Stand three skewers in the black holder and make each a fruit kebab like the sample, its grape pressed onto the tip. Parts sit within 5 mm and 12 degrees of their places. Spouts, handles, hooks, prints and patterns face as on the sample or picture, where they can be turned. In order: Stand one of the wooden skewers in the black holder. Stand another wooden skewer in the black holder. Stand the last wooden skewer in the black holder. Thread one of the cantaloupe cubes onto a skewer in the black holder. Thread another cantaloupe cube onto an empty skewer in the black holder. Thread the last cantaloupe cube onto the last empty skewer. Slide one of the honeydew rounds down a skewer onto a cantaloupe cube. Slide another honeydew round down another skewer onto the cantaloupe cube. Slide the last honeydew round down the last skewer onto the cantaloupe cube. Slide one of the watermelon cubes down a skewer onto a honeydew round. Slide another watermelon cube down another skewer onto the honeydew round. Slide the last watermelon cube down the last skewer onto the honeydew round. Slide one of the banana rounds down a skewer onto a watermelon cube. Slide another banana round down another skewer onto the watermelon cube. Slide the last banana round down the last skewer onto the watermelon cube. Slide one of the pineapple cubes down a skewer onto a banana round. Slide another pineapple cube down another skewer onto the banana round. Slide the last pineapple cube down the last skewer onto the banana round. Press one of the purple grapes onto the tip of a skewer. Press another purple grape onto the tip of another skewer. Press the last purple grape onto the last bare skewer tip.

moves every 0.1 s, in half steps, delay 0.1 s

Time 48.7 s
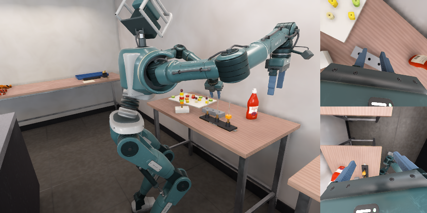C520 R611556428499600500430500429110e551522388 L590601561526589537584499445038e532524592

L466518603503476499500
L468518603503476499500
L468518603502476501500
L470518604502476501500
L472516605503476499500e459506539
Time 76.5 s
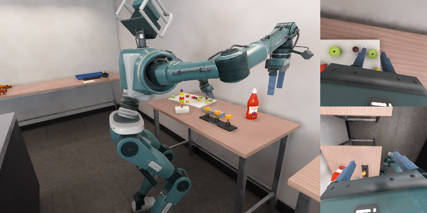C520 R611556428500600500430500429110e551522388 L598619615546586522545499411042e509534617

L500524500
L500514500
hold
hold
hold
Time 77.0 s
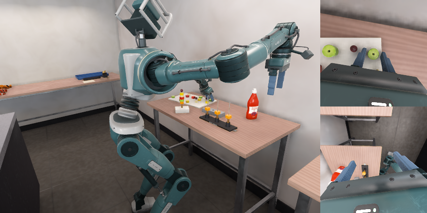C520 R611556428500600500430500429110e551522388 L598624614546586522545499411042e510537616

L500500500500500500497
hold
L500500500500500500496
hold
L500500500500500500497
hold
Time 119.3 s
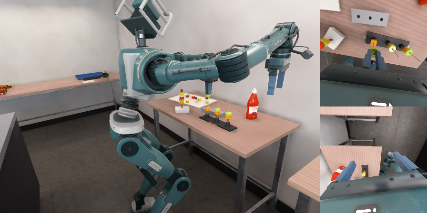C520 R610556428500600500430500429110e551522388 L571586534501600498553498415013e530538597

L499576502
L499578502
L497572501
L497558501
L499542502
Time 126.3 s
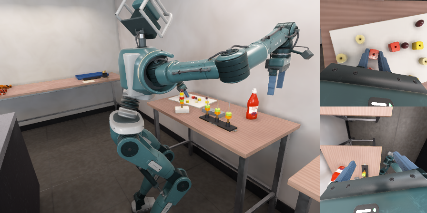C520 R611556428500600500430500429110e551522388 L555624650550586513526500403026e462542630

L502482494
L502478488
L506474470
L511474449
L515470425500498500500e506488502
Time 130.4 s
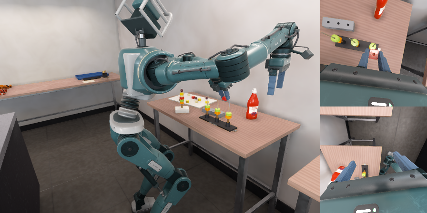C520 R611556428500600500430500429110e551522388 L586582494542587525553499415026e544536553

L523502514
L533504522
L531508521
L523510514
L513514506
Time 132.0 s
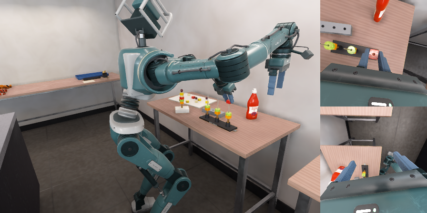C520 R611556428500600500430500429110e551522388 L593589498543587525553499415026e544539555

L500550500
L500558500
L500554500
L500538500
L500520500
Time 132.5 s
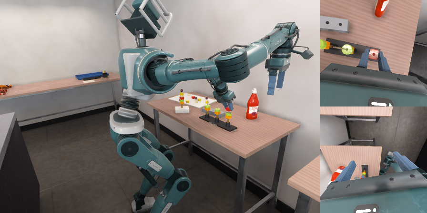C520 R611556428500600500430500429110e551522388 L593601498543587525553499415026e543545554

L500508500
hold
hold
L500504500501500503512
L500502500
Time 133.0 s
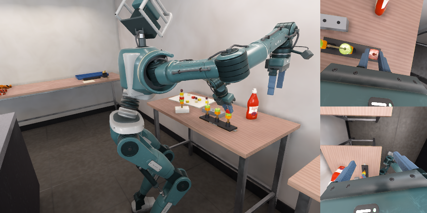C520 R611556428500600500430500429110e551522388 L593603498543587525553499415026e543546554

L502500501
hold
L498492499
L494486498
L486470493
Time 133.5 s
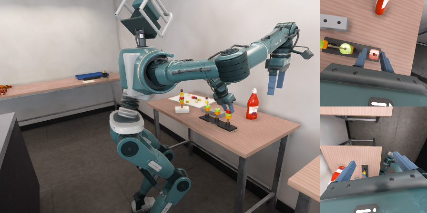C520 R611556428499600500430500429110e551522388 L593602498542587526553500415038e543546553

L475456491500498500500
L461444501500496500500
L455438520500494500500
L452448547500492500500e500466549
L454464573500490500500e497444569
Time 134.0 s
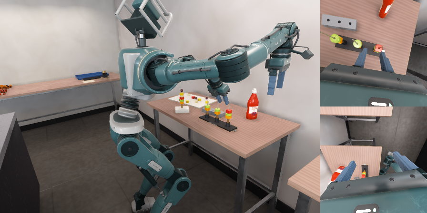C520 R611556428499600500430500429110e551522388 L584589500542587527555499417038e543541557

L460480592500488500500e488442585
L465490600501486503500e481460586
L470496604501486503500e473462590
L475500608500486500500e466468586
L477502609500484500500
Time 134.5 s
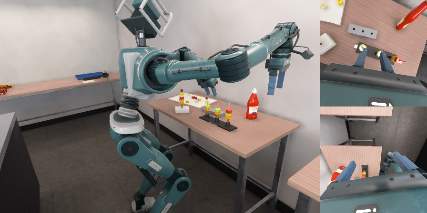C520 R611556428499600500430500429110e551521387 L574584525539587531564499423038e539528579

L478504607501484503500
L480504605501484503500
L481506603500484500500
L479510603500482500500
L478514605502482501500
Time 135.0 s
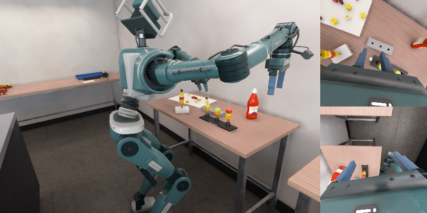C520 R611556428500600500430500429110e551522388 L568585555533587536575499434038e525527602

L477518604502482501500e432502563
L475522602500482500500
L475524597500484500500
L472528598500484500500
L472532598500484500500
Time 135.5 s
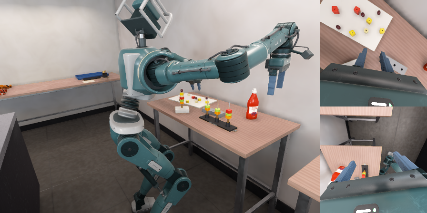C520 R611556428499600500430500429110e551522388 L561591583527587542585499447038e506529619

L471534596502484501500
L471536596502484501500
L471538596500484500500
L470538593500486500500
L470538593500486500500
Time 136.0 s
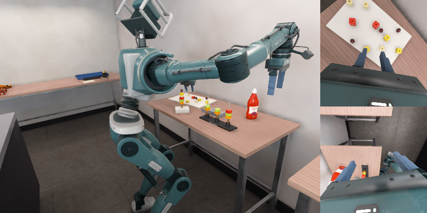C520 R611556428500600500430500429110e551522388 L552601610520587545592499461038e485534628

L472536594500488500500
L472536594500488500500
L472538592500490500500e458498505
L474538588500492500500
L480534571503494499500
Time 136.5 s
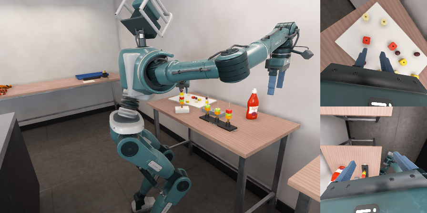C520 R611556428500600500430500429110e551522388 L544612636515587547596499471038e470536630

L484530552
L491520531500498500500
L495512513
L499506504
hold
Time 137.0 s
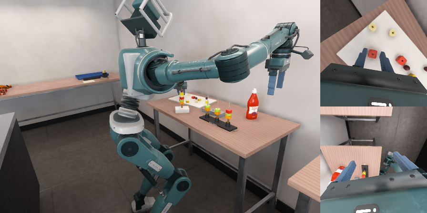C520 R611556428499600500430500429110e551522388 L541618646514587548597499474038e467537630

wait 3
L501504498
L501510498
L498520499
L500528500
L500524500
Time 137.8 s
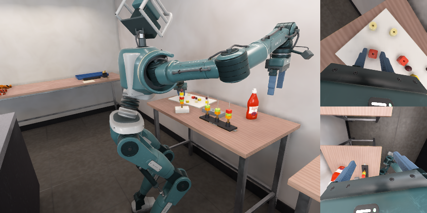C520 R611556428500600500430500429110e551522388 L541620646514587548597499474038e467538630

L500514500
hold
L500502500
L500500500500500500497
hold
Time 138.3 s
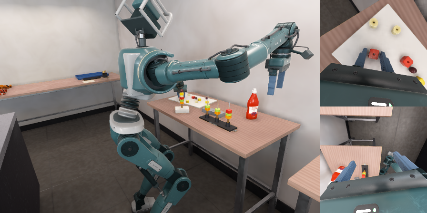C520 R611556428500600500430500429110e551522388 L541624646514587548597499474038e469539630

hold
L500500500500500500497
hold
L500500500500500500497
hold
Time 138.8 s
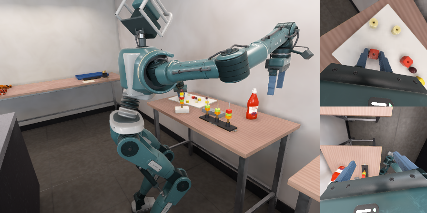C520 R611556428500600500430500429110e551522388 L541624646514587548597499474029e469539630

L500500500500500500497
hold
hold
L500500500500500500497
hold
L500500500500500500496
L500500500500500500509
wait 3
L500496500
L501490498
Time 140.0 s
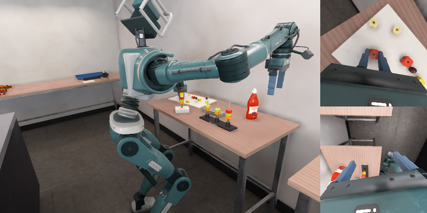C520 R611556428500600500430500429110e551522388 L541624646514587548597499474026e469539630

L502482494
L504474489
L509468469
L515466450500504500500
L522462429500508500500
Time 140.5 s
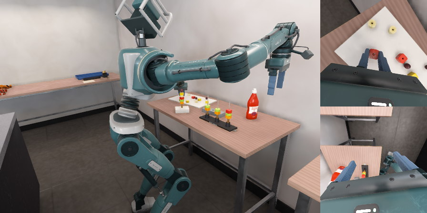C520 R611556428500600500430500429110e551522388 L542618643514587548597499474026e468538630

L527458416500510500500e532490498
L529456411500512500500e539490497
L528456408500516500500e544492494
L528458406499516502500e549492494
L530458407500518500500e556488490
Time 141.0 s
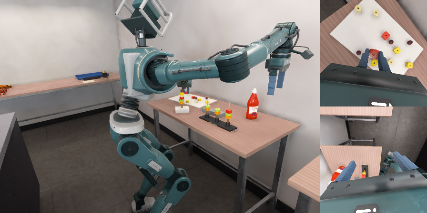C520 R611556428500600500430500429110e551522387 L549607620519587546593499463026e476536630

L528460406500518500500
L526462405500518500500
L526462405500520500500
L528462406500520500500e569482473
L527466404500520500500e573482466
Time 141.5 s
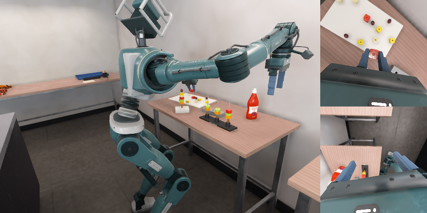C520 R611556428500600500430500429110e551522388 L557595594527586542585499448026e493533625

L524470400499522502500e573486460
L520476399499522502500e573488453
L518480398500520500500e573488447
L519482397498520499500e568490443
L519480397498520499500e567492434
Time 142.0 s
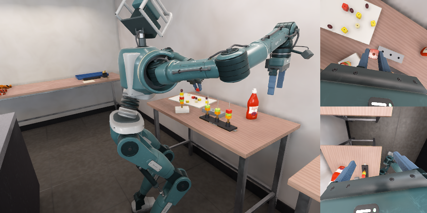C520 R611556428500600500430500429110e551521388 L563588566534587536573500432026e514529613

L521478397500518500500e565488429
L521482397500516500500
L521486397500516500500
L521488397498516499500
L518494398498514499500
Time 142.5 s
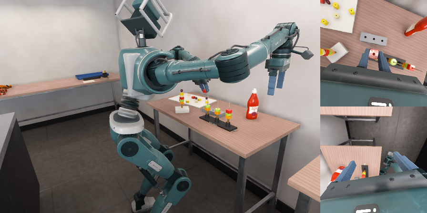C520 R611556428499600500430500429110e551522388 L569582537540587530561500420026e532526593

L519498403498512499500
L516500419500508500500
L513502439500504500500
L509500463
L505500480
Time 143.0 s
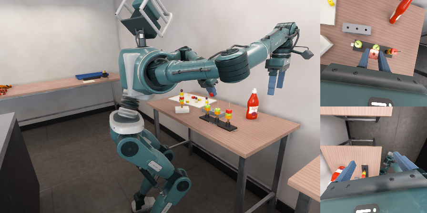C520 R611556428500600500430500429110e551522388 L574582513542587526553500415026e541527573

hold
hold
hold
hold
hold
L505500504
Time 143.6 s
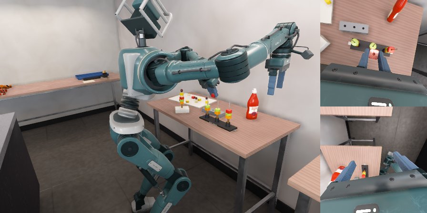C520 R611556428500600500430500429110e551522388 L575582511542587526553500415026e541527571

L513500506
L524502515
L535504523
L531510521
L519514513
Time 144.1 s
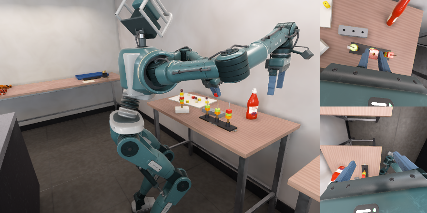C520 R611556428500600500430500429110e551522388 L581583515542587526553500415026e541528573

L509516505
L504518501e501502498
L500522500
L498526499
L498542499
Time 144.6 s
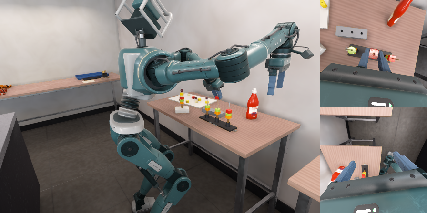C520 R611556428500600500430500429110e551522388 L582588516542587526553500415026e541529574

L501556498
L500562500
L500556500
L500540500
L500520500
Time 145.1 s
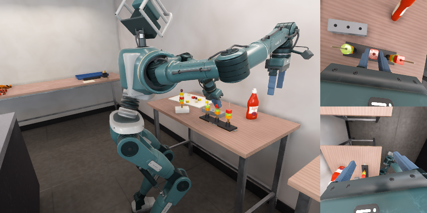C520 R611556428500600500430500429110e551522388 L582602516542587526553500415026e541537572

L500506500
L500506500
hold
hold
L499504502499502502512
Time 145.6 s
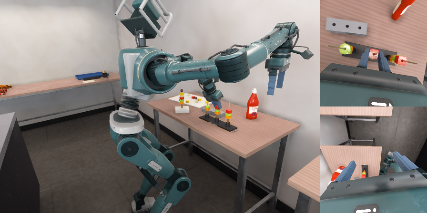C520 R611556428500600500430500429110e551522388 L583603516543587526553499415026e541538572

L500500500
L500498500500500500500
L500496500
L498494499
L495488496
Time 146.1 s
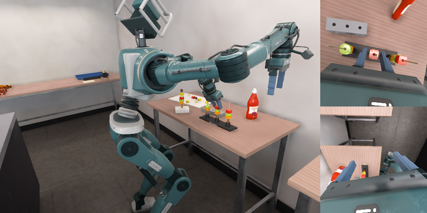C520 R611556428499600500430500429110e551522388 L582603516542587526553500415038e541538572

L483476494
L470464494500502500500
L452466509500506500500
L436476526500512500500
L436488550499520502500
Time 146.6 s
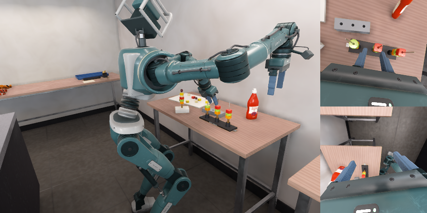C520 R611556428499600500430500429110e551522388 L574596516543587524550499413038e541534575

L445498574499524502500e460486592
L464504591499528502500e442482607
L483506598499530502500e425486612
L496504598499532502500e411486609
L504504599501534504500
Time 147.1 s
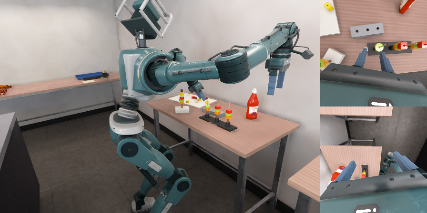C520 R611556428499600501430500429110e551522388 L563595539547587512526499403038e527530601

L511506597501534504500
L515508592499534502500
L518506589502534501500
L520508588501534503500
L521512586501536503500
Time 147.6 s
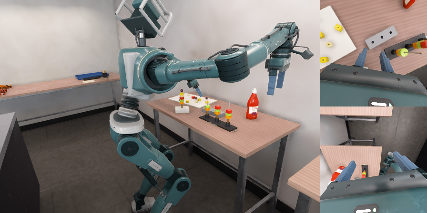C520 R611556428500600500430500429110e551521387 L567597564547588496494499400038e499529623

L517518586501536503500
L510522586501536503500
L506524587502536501500
L501526589502536501500
L498526592502536501500
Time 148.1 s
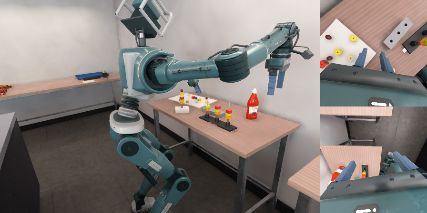C520 R611556428500600500430500429110e551521387 L570602589542589482461500408038e483531628

L497528594502536501500
L494530595503534503500
L493528595501532503500e506510500
L493528595502530501500
L494528595503528499500
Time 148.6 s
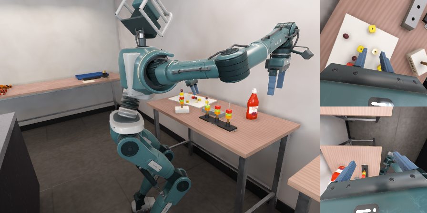C520 R611556428500600500430500429110e551522387 L568610615534590471435500424038e479534629

L492532590502524501500
L493528574502516501500
L495522557502508501500
L496514535
L499508516
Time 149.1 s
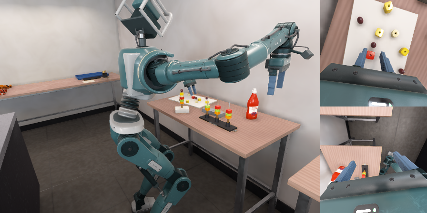C520 R611556428500600500430500429110e551522388 L566617635528590467424500435038e485540628

L500504506
hold
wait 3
L500502500
L500506500500502500500
L500512500500506500500
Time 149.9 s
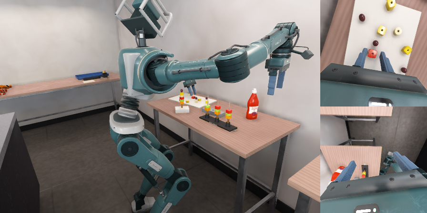C520 R611556428500600500430500429110e551522388 L566618637528590468424501435038e486541627

L500516500500506500500
L501520498
L502522501
L500518500
L500510500
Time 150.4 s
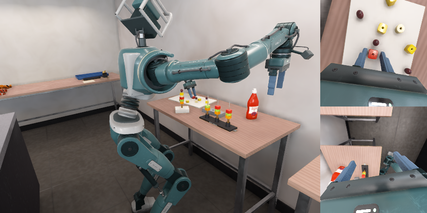C520 R611556428500600500430500429110e551522388 L566623637527590467422500437038e488543626

hold
hold
L500500500500500500497
L500500500500500500496
hold
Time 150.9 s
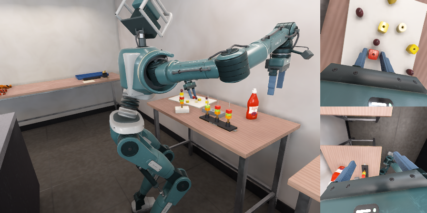C520 R611556428500600500430500429110e551522388 L566624637527590467422501437034e489544626

L500500500500500500497
hold
L500500500500500500497
hold
L500500500500500500497
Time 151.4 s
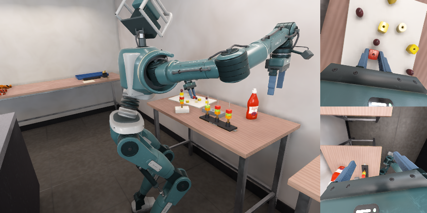C520 R611556428500600500430500429110e551522388 L566624637527590467422501437028e489544626

hold
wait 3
L500496500
L501488498
L500476494
L499466485
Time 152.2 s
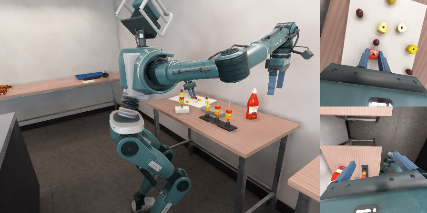C520 R611556428499600500430500429110e551522388 L566623636527590467422501437026e488543626

L499460460500492500500
L500458434500484500500e464466513
L498458419500476500500e460462512
L499458411500470500500
L500462409498466499500
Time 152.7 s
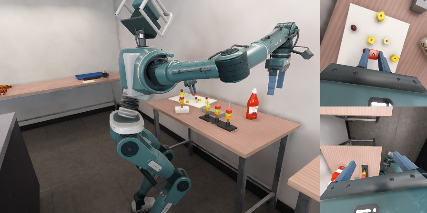C520 R611556428499600500430500429110e551522388 L566612623531590470429501429026e480535629

L499466413498464499500
L498470419497462501500
L500472422497462501500
L500472426500464500500
L500474428500464500500
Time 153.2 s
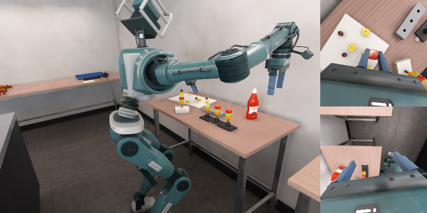C520 R611556428499600500430500429110e551522388 L566603600539590481457500410026e476531630

L499476430497462501500
L499476430497462501500
L499476430500464500500e554480485
L499478430500464500500
L497478429500462500500
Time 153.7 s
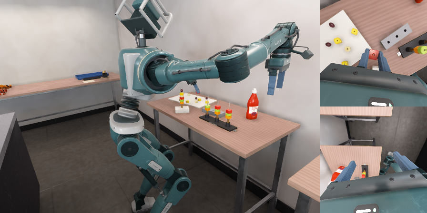C520 R611556428499600500430500429110e551522388 L566596580543590495489500401026e486527627

L496478427497462501500
L497478423497464501500
L496478420500464500500e588476448
L495476416500464500500e593474433
L495474411500464500500e593480420
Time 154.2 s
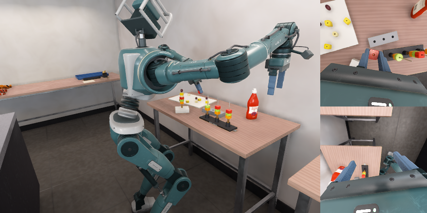C520 R611556428500600500430500429110e551522388 L565590559542590510524499403026e507522617

L496474408500466500500e588482412
L495476405497470501500e576484410
L497480418497478501500e556484418
L496486437500488500500e539490435
L499492461
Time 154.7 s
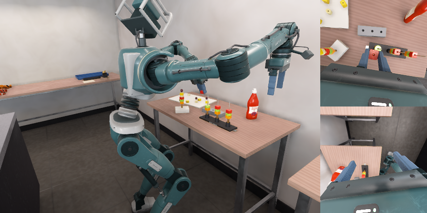C520 R611556427499600500430500429110e551522388 L564583534536591521550499414026e529517595

L498498480
L500500494
hold
hold
L500500500
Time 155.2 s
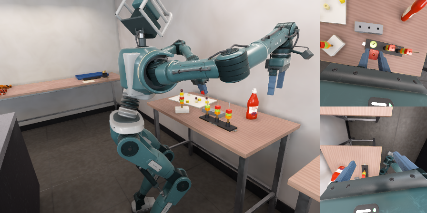C520 R611556428500600500430500429110e551522388 L564582529536591521552499415026e533516589

L500500500500498500500
hold
hold
L504500501
L509500505
L521502514
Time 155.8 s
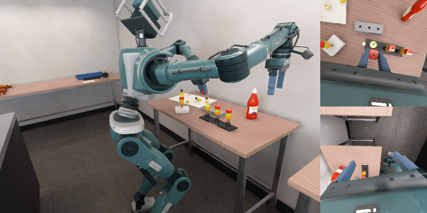C520 R611556428500600500430500429110e551522387 L564582529536591522553499415026e533516589

L529504521
L529506521
L524508515
L516514508
L505516504
